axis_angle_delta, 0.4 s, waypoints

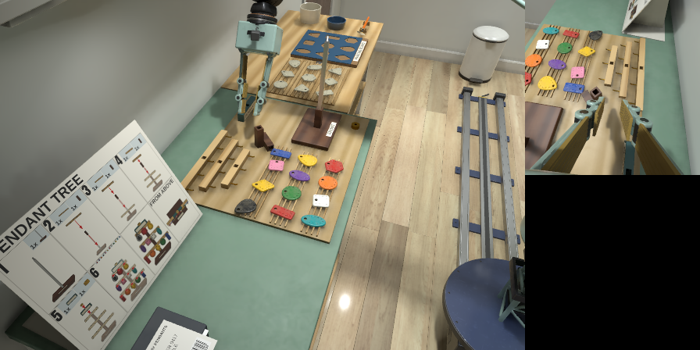R 1018 68 967, -3 51 -86, 100 4 -2, 36. Base. Camera 605 1036 1656, 26 -68 -68, -93 -36 0

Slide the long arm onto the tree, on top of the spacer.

position: 7.8 11.1 -3.6; rotation: -0.76 -0.33 -0.56 3.5
base: 0.0 0.0 0.0
